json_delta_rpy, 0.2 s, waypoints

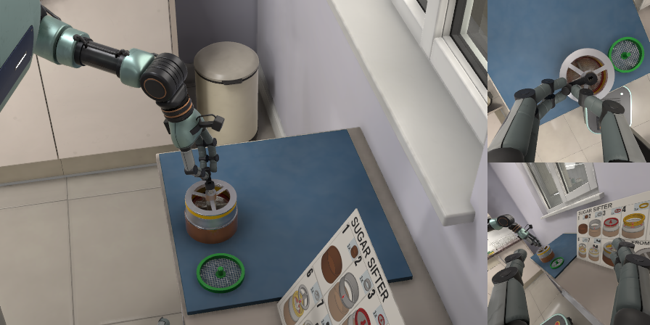R 451 -190 245, 34 94 -7, 88 -34 -34, 126, tips 0 -75 146, 12 74 147, -12 74 147. L 334 323 136, 31 0 -95, -13 -99 -4, 6, tips 0 12 145, 12 -11 147, -12 -10 147. Camera 648 -853 1266, -14 72 -67, 98 19 0

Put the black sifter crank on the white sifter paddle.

{"right": {"position": {"x": 0.2, "y": 0.1, "z": 0.0}}, "left": {"position": {"x": 0.2, "y": 0.6, "z": 2.6}, "rotation": {"roll": 0.1, "pitch": 0.0, "yaw": 0.0}, "grip": 0.02, "thumb": {"thumb_x": 0.0, "thumb_y": -2.0, "thumb_z": -0.9}, "index": {"index_x": 0.0, "index_y": 2.5, "index_z": -0.3}, "middle": {"middle_x": 0.0, "middle_y": 1.5, "middle_z": -0.5}}}
